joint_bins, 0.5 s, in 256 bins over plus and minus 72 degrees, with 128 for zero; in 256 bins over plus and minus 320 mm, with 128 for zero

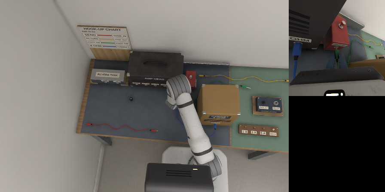R joints -24 57 120 66 -47 128, 562 64 56, 58 -48 -66, -4 -83 56, 14. Torso joints 597. Base. Camera -47 175 1609, 34 11 -93, 7 -99 -10

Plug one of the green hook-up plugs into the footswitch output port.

130 129 125 125 128 127 0 128 128 128 128
